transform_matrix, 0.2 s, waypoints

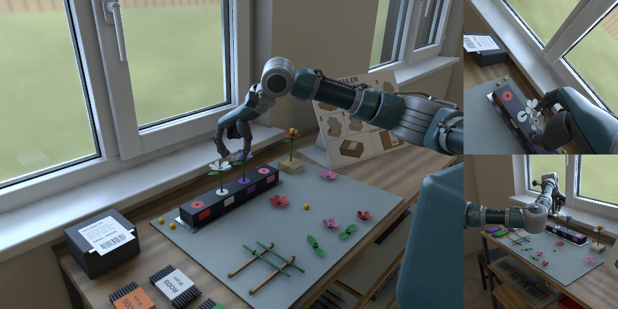R 641 36 976, -1 0 -100, 80 61 -1, 35, tips 16 21 125, 24 71 125, 7 71 126, -10 40 64, -21 39 58. Base. Camera -43 375 1329, 82 -40 -42, -45 -89 -3
matrix: -0.606 0.795 -0.005 0.641 0.795 0.606 -0.003 0.036 0.001 -0.006 -1.000 0.976; gripper: 0.035; thumb: 0.016 0.021 0.125; index: 0.024 0.071 0.125; middle: 0.007 0.071 0.126; ring: -0.010 0.040 0.064; little: -0.021 0.039 0.058
base: 0.000 0.000 0.000

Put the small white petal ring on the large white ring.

matrix: -0.574 0.819 0.000 0.663 0.819 0.574 0.004 0.058 0.003 0.002 -1.000 0.980; gripper: 0.032; thumb: 0.016 0.023 0.124; index: 0.023 0.071 0.125; middle: 0.007 0.071 0.125
